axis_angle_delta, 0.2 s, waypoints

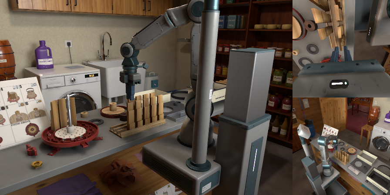R 356 145 945, 0 0 -100, -100 -1 0, 16. Base. Camera -539 772 1265, 74 -61 -28, -63 -78 1

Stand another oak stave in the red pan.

position: 0.0 0.0 -1.0; rotation: -0.09 0.08 0.99 0.1; gripper: 3.0
